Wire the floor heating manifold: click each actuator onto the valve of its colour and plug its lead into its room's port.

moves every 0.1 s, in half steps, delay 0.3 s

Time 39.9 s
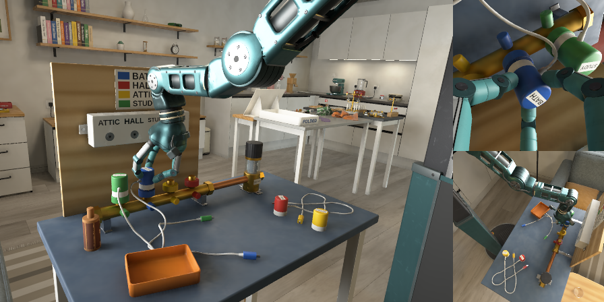C515 R454567436455589510413454516032t500478650i522513651m478513651e511494389

R500536500t500528484i456479464m543480465
R500538500t500534477i457475463m543475462
hold
Rm543475463
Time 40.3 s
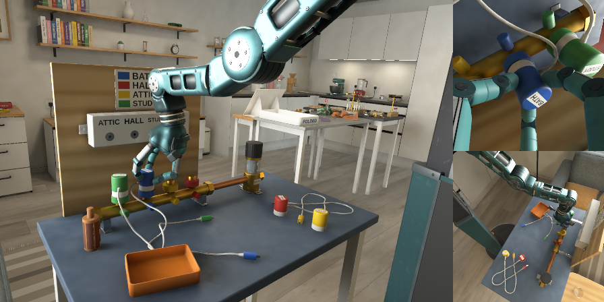C515 R454568436454588511413453516031t500479650i522513650m478513650e511493390

Rt500532479
hold
R500528500
R500516500
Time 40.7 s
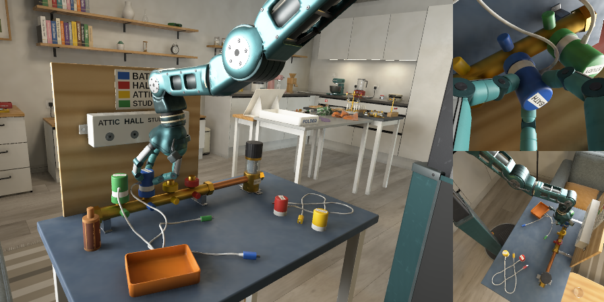C515 R454568436454588511413453516031t500480649i522513650m478513650e510493390

R500506500
R500500500
R500498500
R500498500
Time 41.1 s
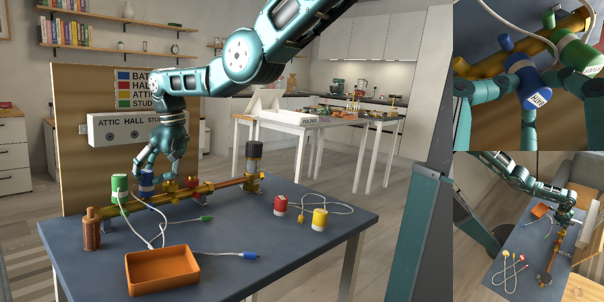C515 R454567436455589510413454516031t500480649i522513650m478513650e511494389

hold
Rt500529483i461477470m539478470
Rt500526484i463479473m536479473
Rt500514493i479488489m521488489
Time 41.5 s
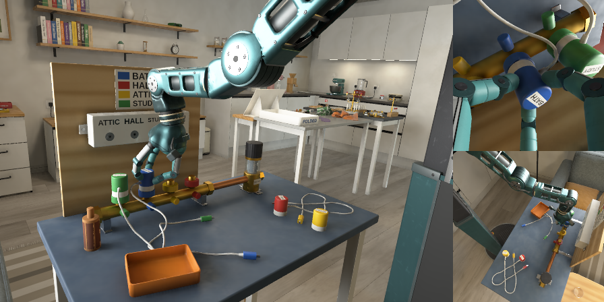C515 R454567436455589510413454516031t500479650i522513651m478513651e511494389

Rt500501500i499500500m501500500
Rt500499500i500500501m499500500
Ri501500500
Rt500499499i500500499m499500499
Rt500498499i501501499m499501499
Rt500492501i505503500m495503500
Rt500490502i506504501m494503501
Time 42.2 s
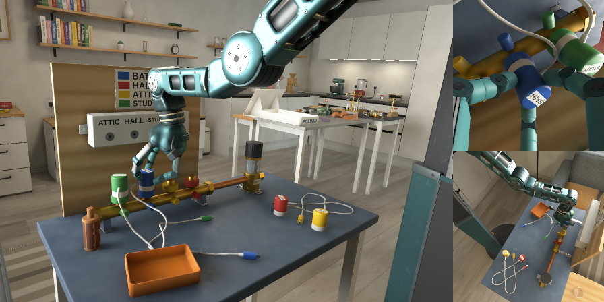C515 R454567436455589510413454516037t500476650i525514651m476514651e512494388

Ri504503501
Rm498501501
R500500500t500499501
Rt500499501
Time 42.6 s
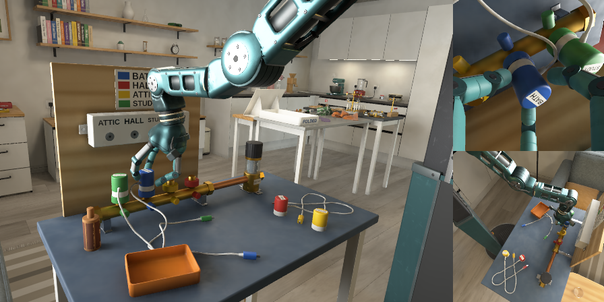C515 R454567436455589510413454516051t500467651i530517652m471517652e511494388

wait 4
R504478499t500498500i501501500m498501500
R513460498
R537454496501502503500t500499500
R565462495502502505500
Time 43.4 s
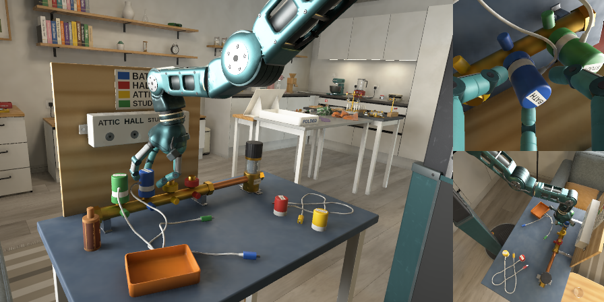C515 R454565436455589510413454516053t500465653i530517652m470517652e512495388

R590482497502502505500
R602504498502502505500
R606516499502502505500
R606518501502502505500
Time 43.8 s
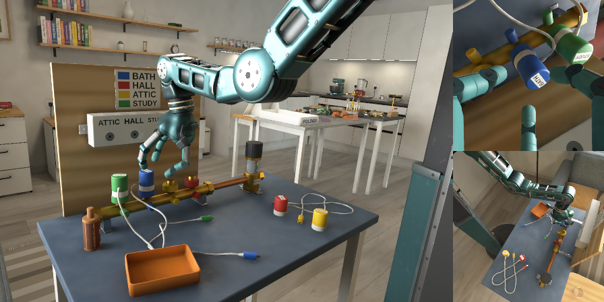C515 R466558435453587512414452517056t500464653i531518652m468518652e523505383

R606516499
R604516498502502501500
R606516499500502500500
R606516499499504502500
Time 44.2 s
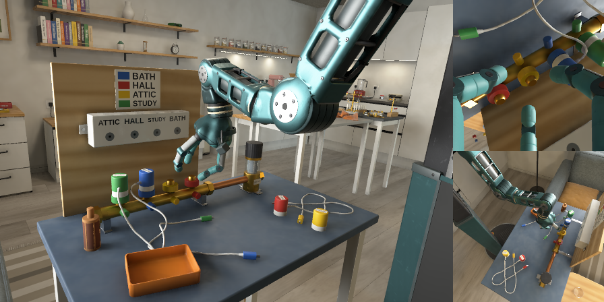C515 R486561435450586514416448517056t500464653i531518652m468518652e538514375

R606516501
R606516501498502499500
R604514500497502501500
R604516500497504501500
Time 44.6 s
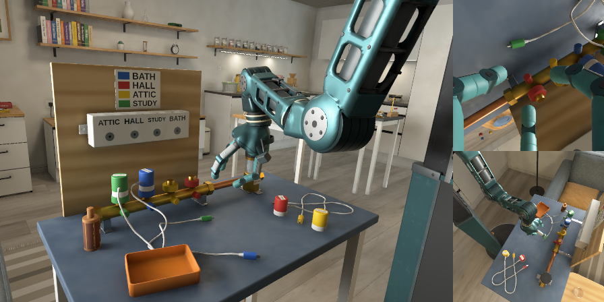C515 R509564434449585515417447519056t500464653i531518652m468518652e549518368

R604516498
R606516499500504500500
R606516499499504502500
R604516500499502502500
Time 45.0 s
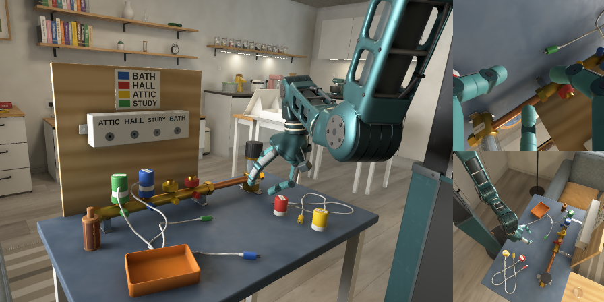C515 R531567434448584514418447521056t500464653i531518652m468518652e556520364

R603514502501502503500
R604514500
R594514499500502500500
R581512499500502500500
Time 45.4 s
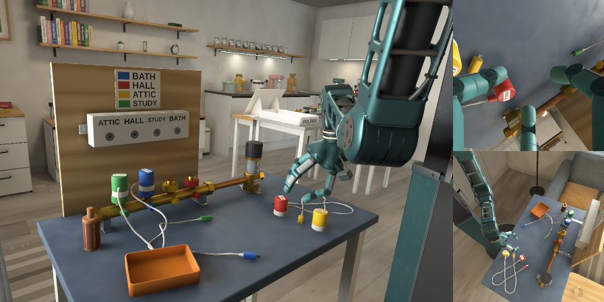C515 R554571433447583515420445522056t500464653i531518652m468518652e561520364

R559508500500502500500
R536506500
R518502502
hold
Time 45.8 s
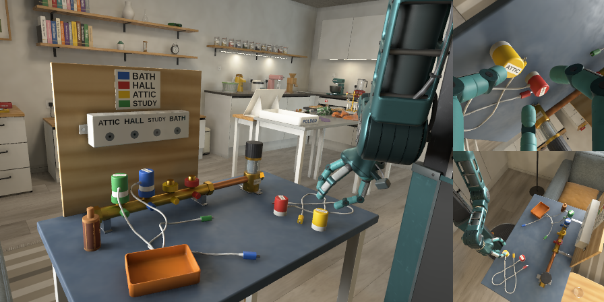C515 R573573433446582516421443523056t500464653i531518652m468518652e566519367

hold
hold
R487518502500502500500
R475536504
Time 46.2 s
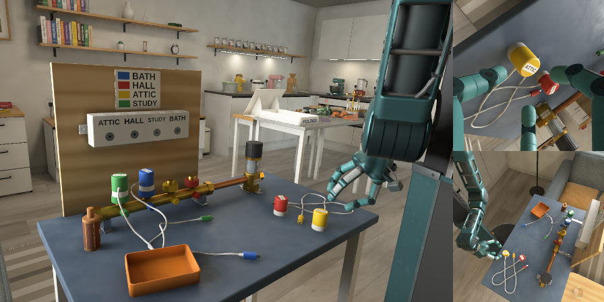C515 R577574433446583516421444523056t500464653i531518652m468518652e567518368

R468552506
R470554507
R479546505
R490534503
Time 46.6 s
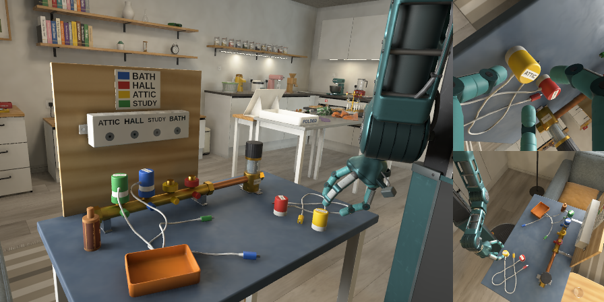C515 R572580434446583516421444524056t500464653i531518652m468518652e566519367

R497518501
hold
hold
Rt500503500i498499500m502499500
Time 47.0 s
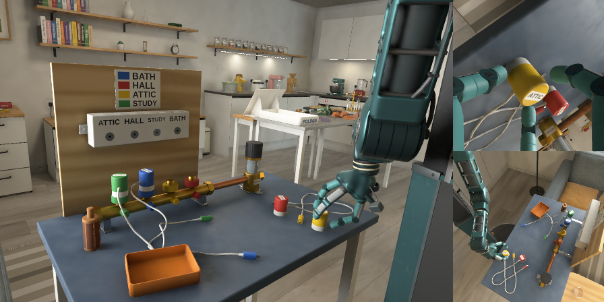C515 R570588435446583517421444524056t500464653i531518652m468518652e565518368

Rt500509500i494496500m507496500
Rt500512500i490494500m510494500
Rt500512500i490494500m510494500
Rt500505500i492495500m508495500
Rt500507497i491495496m509495496
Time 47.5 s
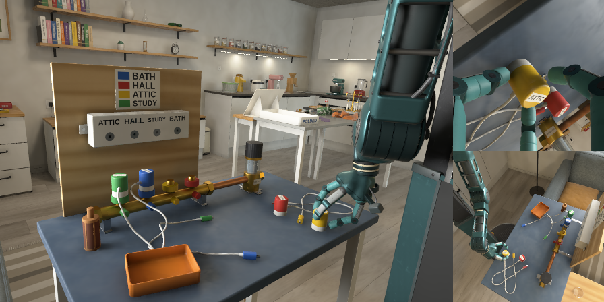C515 R569588435446583517421444524043t500472653i526515652m474515652e565518368

Rt500523488i472484483m529483482
Rt500536477i458476465m543475464
Rt500537474i455474459m545474458
Rm545474459
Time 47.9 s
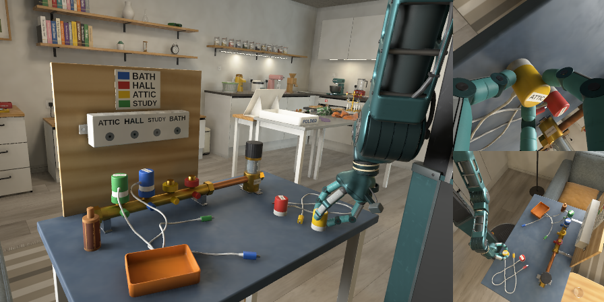C515 R570588435446583517421444524034t500477652i522513652m477513652e565518368

Rt500535476
Rt500534477
hold
R498496499500502500500
R497478503500510500500
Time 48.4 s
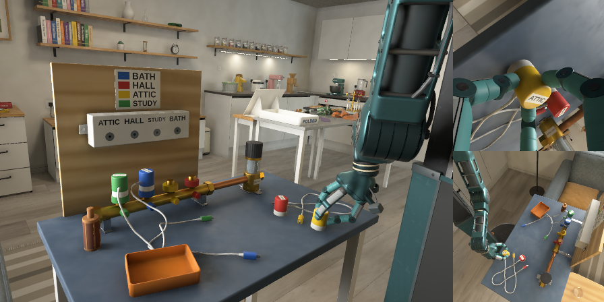C515 R569588435446583517421444524031t500479650i522513651m478513651e565518368

R492458510500520500500
R477446530500532500500
R461444552500540500500
R451446568500542500500
R448450571499542502500i455476460m545475460
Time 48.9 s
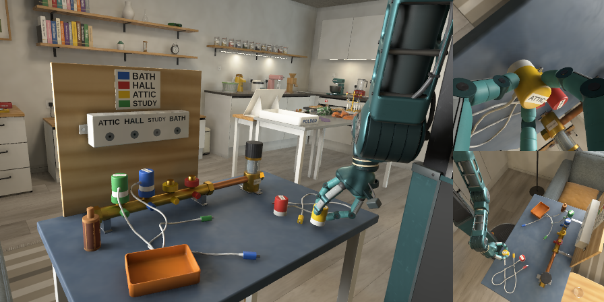C515 R567581438449583524425444535031t500479650i522513651m478513651e564519367

R444454569499544502500t500534478i455476460m545475460
R437458565500544500500i455476460m545475460
R424466554502546501500i455476460m546475460
R413476542502546501500i455476460m546475460
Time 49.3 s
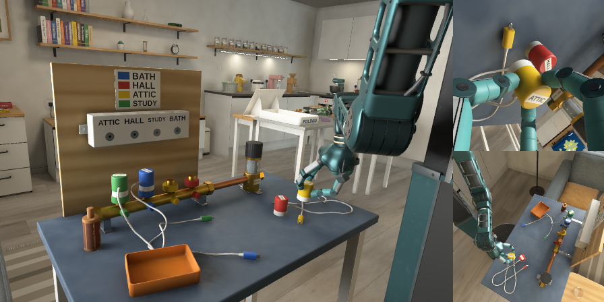C515 R558571451458583537438444555031t500479650i522513651m478513651e561516375

R407496518499542502500i455476460m546476459
R399510499499538502500i455476460m546476459
R395512480500534500500i455476459m546476459
R394506470500530500500i455476459m546476459
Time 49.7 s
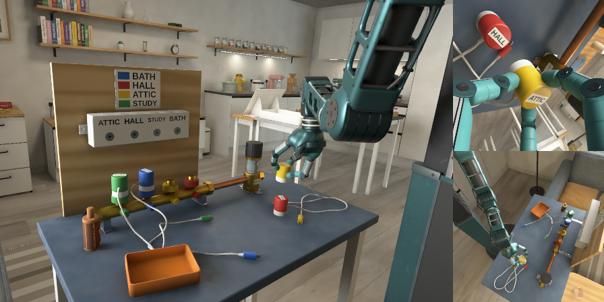C515 R539565462474583550461444573031t500479650i522513651m478513651e554514381

R395498461497526501500i455476459m546476459
R397490456497524501500t500533478i455477460m546476459
R398482454497522501500i455477460m546476459
R401478451496522501500i455477460m546476459
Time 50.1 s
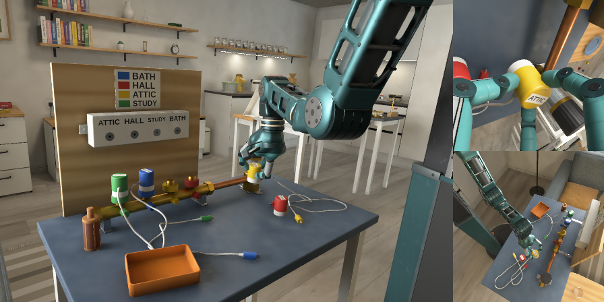C515 R517567457487583554479445581031t500479650i522513651m478513651e544514379

R403478451496520501500i455477460m546476459
R403478451496520501500i454477460m546476459
R397476456496522501500i454477460m546476459
R397478466496522501500i454477460m546476459
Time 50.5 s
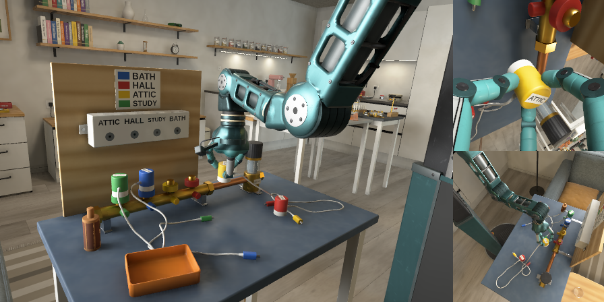C515 R495563447496585553492447584031t500479650i522513651m478513651e534512378

R405486492496520501500i454477460m546476459
R418496518496518501500i454477459m546477458
R444500527497514501500t500533479i454477459m546477458
R470500526497508501500i454477459m547477458
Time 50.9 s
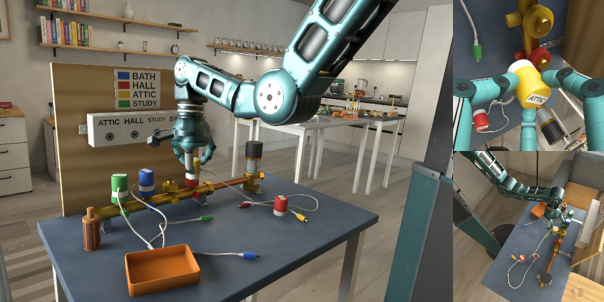C515 R474559441504586551505449586031t500479650i522513651m478513651e520505381

R488500515499504502500i454477459m546477458
Ri454477459m547477458
Ri454477459m547477458
Ri454477459m547477458
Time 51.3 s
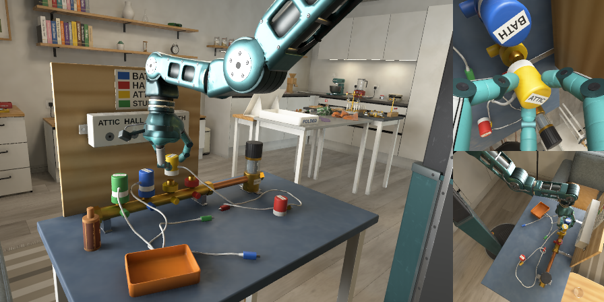C515 R466559446508587549512450586031t500479650i522513651m478513651e512495388

R500502500i454477459m547477458
R501510498498498499500i454477459m547477458
R503518497499498497500t500532480i454477459m547477458
R503520497i454478459m547477458
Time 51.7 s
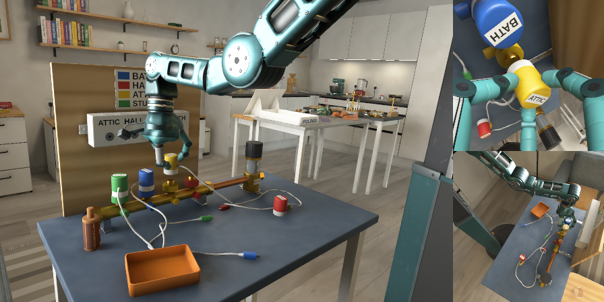C515 R466559446507587549513450586031t500479650i522513651m478513651e512495388

R501518498i454478459m547477458
R499518497i454478459m547477458
R500518500i454478458m547477457
R500518500i454478458m547477457
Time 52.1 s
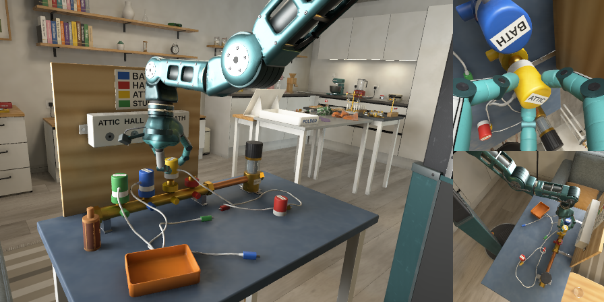C515 R466563445508587549511451586031t500479650i522513651m478513651e511495388

R502518501i454478458m547477457
R501518498i454478459m547477457
R503522499i454478459m547477458
R503528499498500499500i454478459m547477458
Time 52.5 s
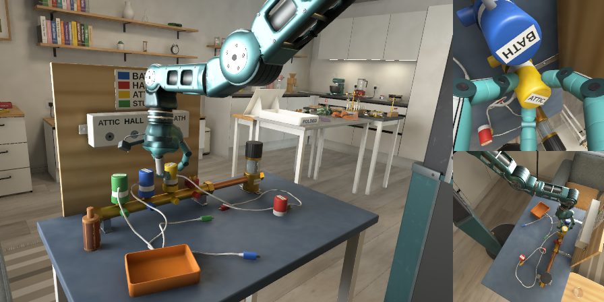C515 R466567445508587549511451586031t500479650i522512651m478513651e510493389

R503534499t500535476i457475462m544474461
R503536499
hold
hold
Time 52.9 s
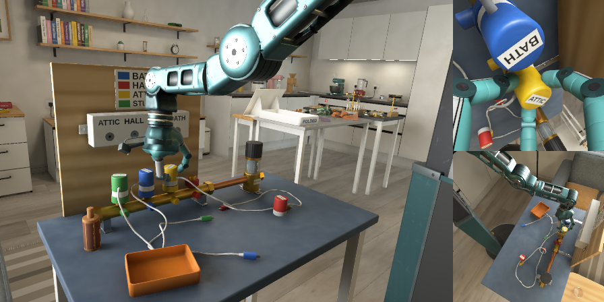C515 R466567445507586550512450586031t500479650i522513651m478513651e509491390

R503520499
R503510499
R503502499
R503498499
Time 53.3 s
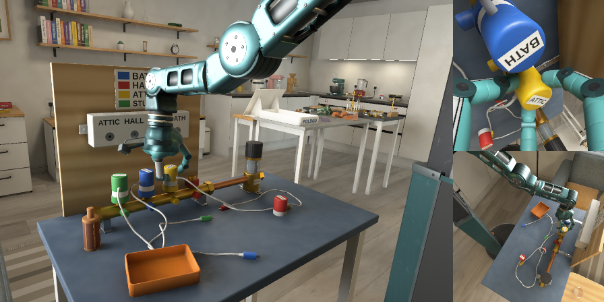C515 R466567445507587550512450586031t500480650i522513651m478513651e509492390

R503496499
hold
hold
Rt500527484i464479474m536479474
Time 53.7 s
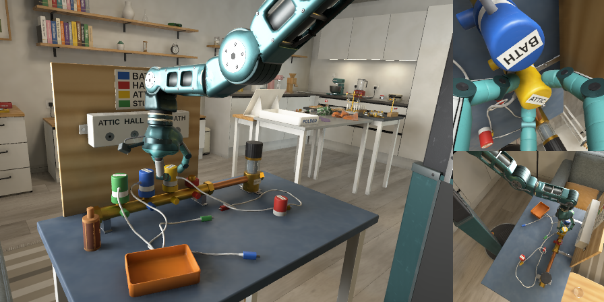C515 R466567445508587548512451586031t500480650i522513651m478513651e510494389

Rt500510496i486492494m514492494
Rt500499500i500500501m500500501
Ri501500500m499500500
Rt500499499m499500499
Rt500499499i500500499m499501499
Rt500493500i503502499m496502499
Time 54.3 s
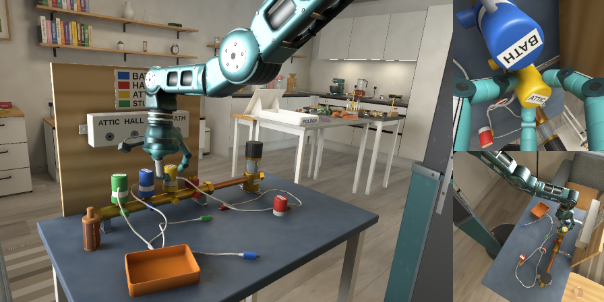C515 R466567445508587548511451586036t500478651i524514652m476514653e510493389

Rt500489502i506503500m494504500
Ri507504501m496503501
Ri503502501
Rt500498501
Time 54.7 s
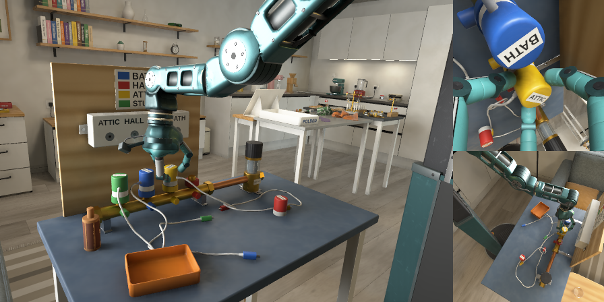C515 R466567445508587548511451586048t500469651i528516652m471517651e510493389

hold
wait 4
R499480496500494500500t500498500i501501500m498501500
R503460492502486501500
R529456491504478501500
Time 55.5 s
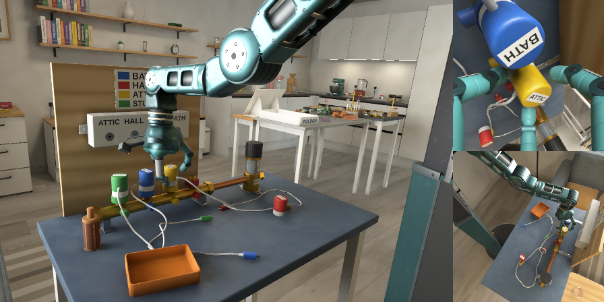C515 R466567445508587548511451586053t500466652i530518652m470517652e510493389

R561466494504470501500
R587490499506468502500
R602510504506470500500
R610522507506472500500
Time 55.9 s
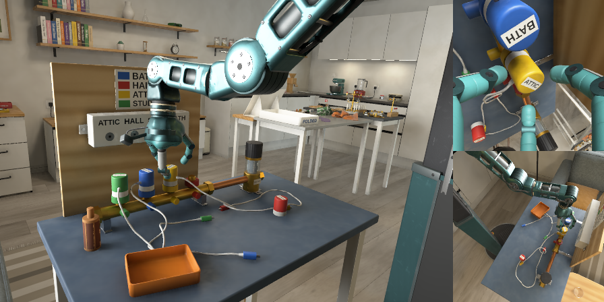C515 R469560444501586550501450586056t500464652i531518652m468518652e519502384

R607524508506470500500
R605524509504470499500
R603522508503472499500
R606522507503472499500
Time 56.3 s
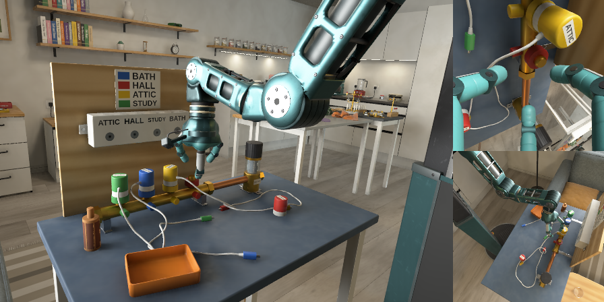C515 R493562445486584553480445581057t500464652i532518652m468518652e536513376

R606522507503470499500
R603522508503470499500
R603522508502472501500
R605522509500472500500
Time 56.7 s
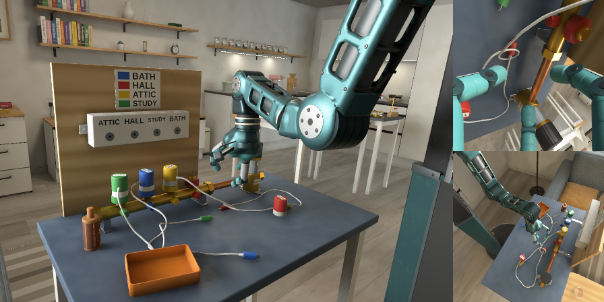C515 R515567446475583550463444574057t500464652i532518652m468518652e548518370

R601520508500472500500
R593518507502472501500
R580516507502476501500
R557512505503484499500
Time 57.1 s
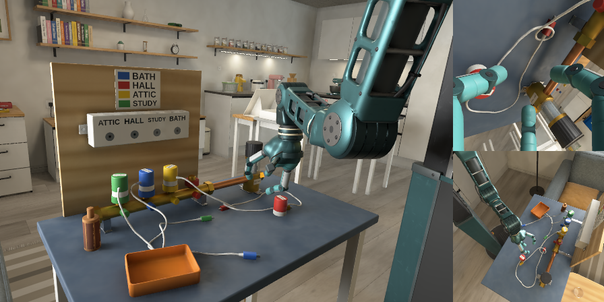C515 R535571447466582545450443566057t500464652i532518652m468518652e555519368

R537508504501490498500
R516504501
hold
hold
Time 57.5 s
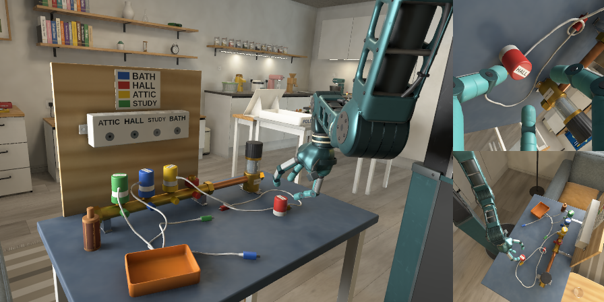C515 R550574448458582540441442557057t500464652i532518652m468518652e559518369

hold
R491516507
R482536515
R476550519
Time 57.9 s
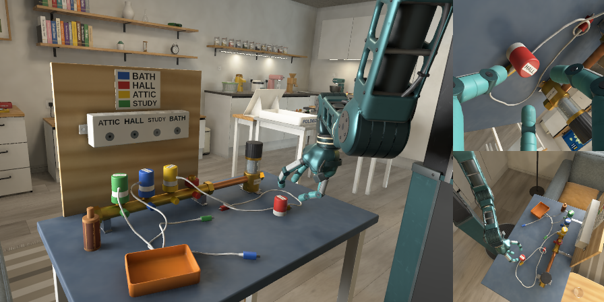C515 R551574448458582540440443556057t500464652i532518652m468518652e559518370

R476554521
R485546514
R493532508
R497516501
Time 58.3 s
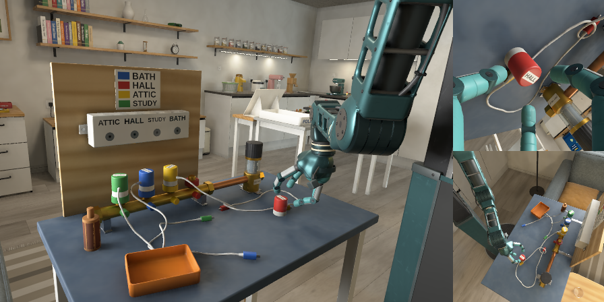C515 R547582451458582539440443556057t500464652i532518652m468518652e558517374

hold
R500500500
R500500500
Rt500503500i498499500m502499500
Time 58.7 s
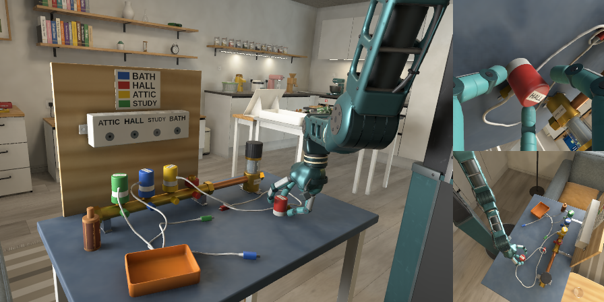C515 R546588453458582539440443556057t500464652i532518652m468518652e558516376

Rt500508500i493496500m507496500
Rt500512500i490494500m510494500
Rt500512500i490494500m510494500
Rt500504499i495497499m505497499
Rt500518491i477487487m524486487
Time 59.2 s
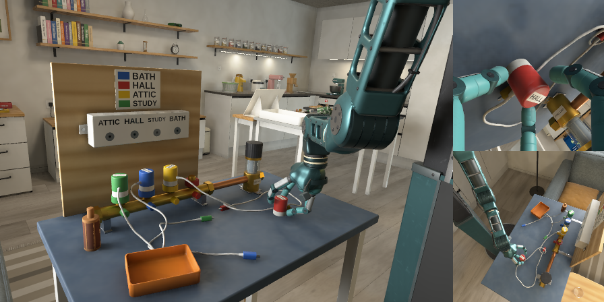C515 R546588453458582540440443556043t500471653i526515652m474515653e558516376

Rt500532480i461478470m540477469
Rt500537475i455474459m546474458
Rt500534478i456475461
Rt500532479
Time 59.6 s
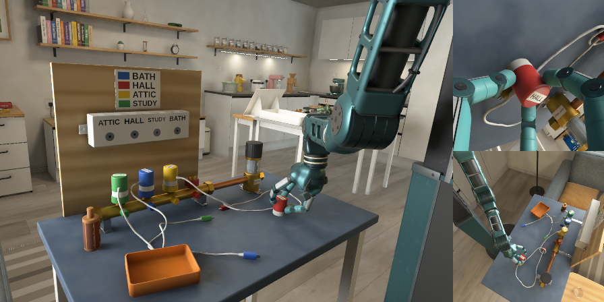C515 R546588453458582539440443556033t500478651i522513651m477513652e558516376

hold
hold
R502478501505500498500i456476461
R504452499509500493500
R516428497513500488500
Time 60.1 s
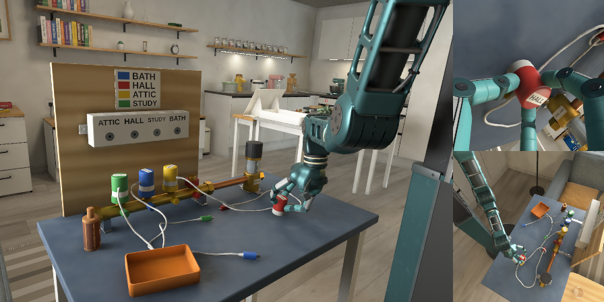C515 R546588453458582539440443556032t500480650i522513651m477513651e558516376

R526412498516498484500
R535404497519498483500i456476461m546475459
R540402499521498482500t500531480i456476461m546475459
R542400500523500483500i456476461m546475459
